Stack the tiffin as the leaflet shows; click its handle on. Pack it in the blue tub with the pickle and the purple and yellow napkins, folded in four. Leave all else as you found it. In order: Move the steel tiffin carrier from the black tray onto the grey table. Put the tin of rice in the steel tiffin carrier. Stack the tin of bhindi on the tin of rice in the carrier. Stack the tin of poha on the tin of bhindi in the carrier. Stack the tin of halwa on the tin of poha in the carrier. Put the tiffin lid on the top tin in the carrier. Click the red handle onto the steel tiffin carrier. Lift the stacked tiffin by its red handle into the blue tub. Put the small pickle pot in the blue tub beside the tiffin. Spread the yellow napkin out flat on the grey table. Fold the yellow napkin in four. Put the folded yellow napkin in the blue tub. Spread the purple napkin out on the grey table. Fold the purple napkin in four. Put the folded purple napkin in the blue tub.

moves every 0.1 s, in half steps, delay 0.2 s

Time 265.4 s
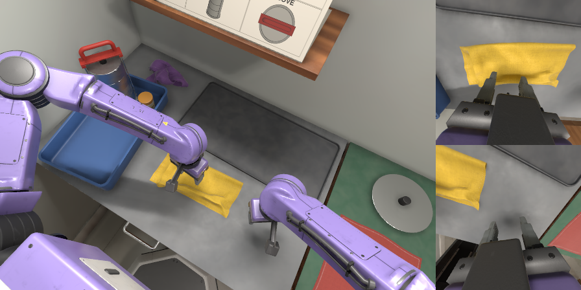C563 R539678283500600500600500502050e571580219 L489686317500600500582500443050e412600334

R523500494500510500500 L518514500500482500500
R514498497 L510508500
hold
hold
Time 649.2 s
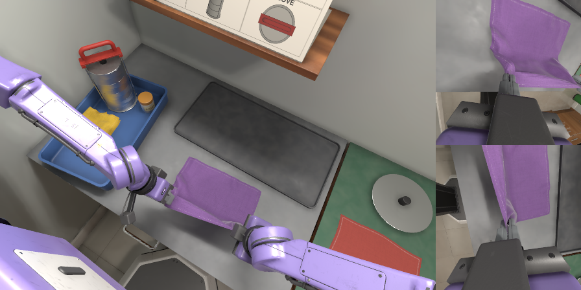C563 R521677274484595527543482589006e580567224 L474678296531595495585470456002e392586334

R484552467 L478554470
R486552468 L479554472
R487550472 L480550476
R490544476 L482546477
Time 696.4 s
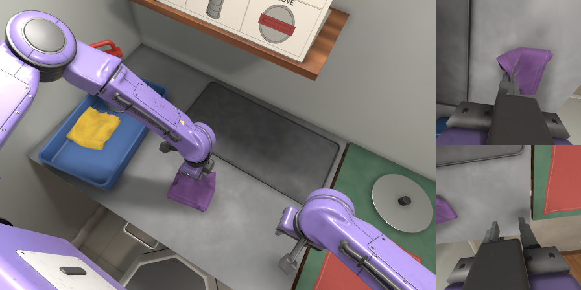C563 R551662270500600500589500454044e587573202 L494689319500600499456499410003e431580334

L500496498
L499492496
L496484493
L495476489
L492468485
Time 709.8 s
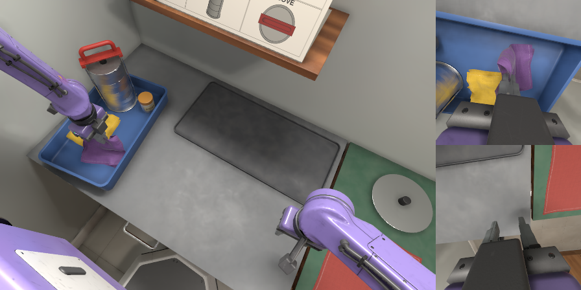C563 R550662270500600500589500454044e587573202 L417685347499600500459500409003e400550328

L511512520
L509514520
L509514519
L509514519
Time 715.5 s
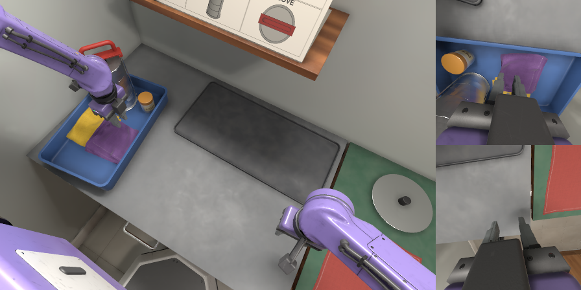C563 R551662270500600500589500453044e587573202 L431677360500600500453500412022e399551328

L501472485
L501458479
L503446470
L508438463500502500500
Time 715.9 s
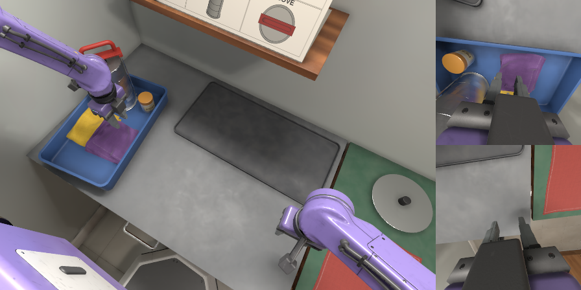C563 R551662270500600500589500453044e587573202 L431675359500600500453500412030e398549327

L513438458
L522444454498502500540
L532452451
L539458448
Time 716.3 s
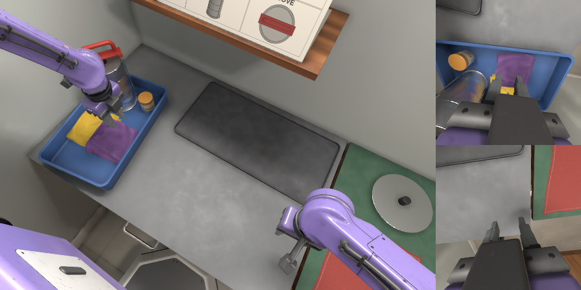C563 R551662270500600500589500453044e587573202 L432666353500600501453501412030e397541322

L545462446
L547466446
L551472445
L555478446500500498510e533476482
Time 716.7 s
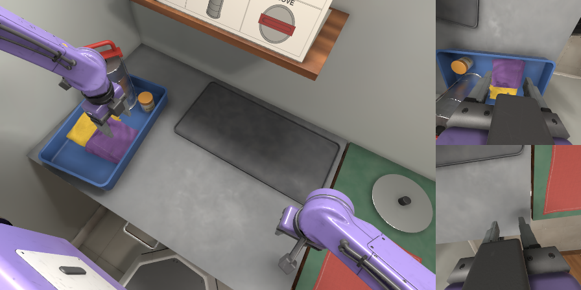C563 R551662270500600500589500453044e587573202 L438658345500600500452500412070e400534316

L559484447e538482487
L560488449e542484488
L559492447e551486488
L560492449e553488487
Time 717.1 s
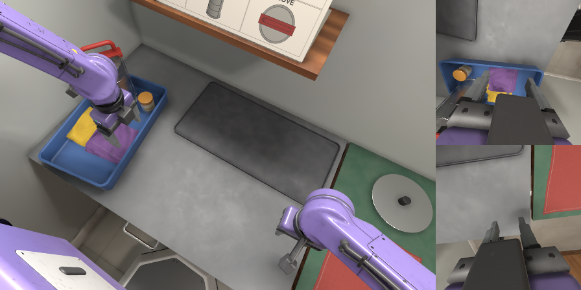C563 R551662270500600500589500454044e587573202 L445654337500600500452500412080e406529313

L556492452e548490486
L551494457e542492488
L537496466e531496491
L525498477e521498493
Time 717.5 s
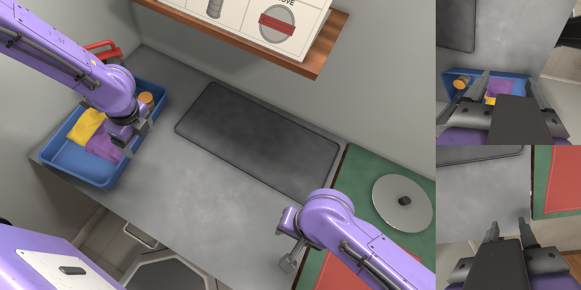C563 R551662270500600500589500454044e587573202 L457652328500600500452500412080e415527311

L514498489e510500498
L507498494500500500500e504500499
hold
hold
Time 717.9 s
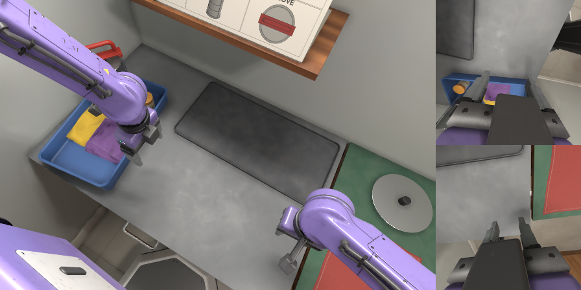C563 R551662270500600500589500453044e587573202 L462652323500600500452500412080e419526309

hold
hold
hold
hold
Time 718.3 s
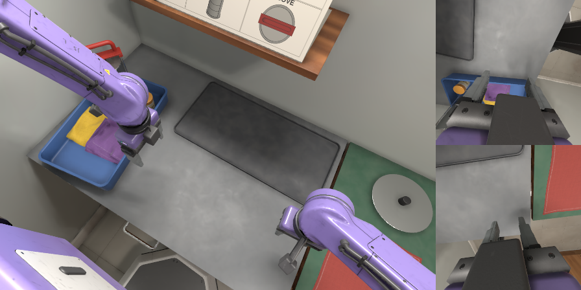C563 R551662270500600500589500453044e587573202 L462652323500600500452500412080e419526309

hold
hold
hold
hold
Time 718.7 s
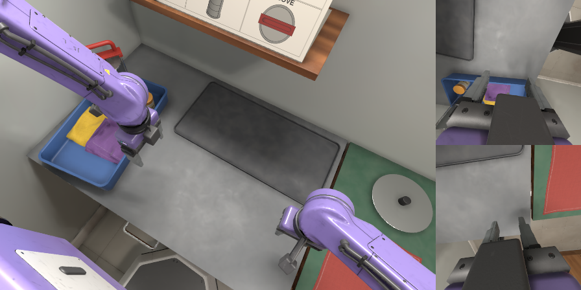C563 R551662270500600500589500453044e587573202 L462652323500600500452500412080e419526309

hold
hold
hold
hold
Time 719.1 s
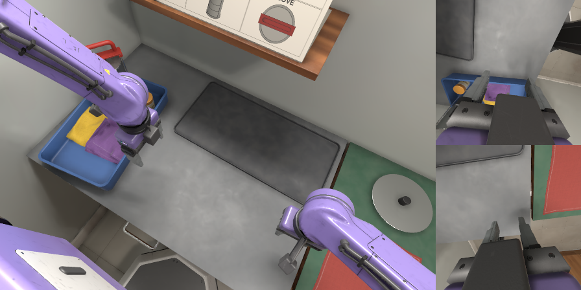C563 R551662270500600500589500453044e587573202 L462652323500600500452500412080e419526309

done
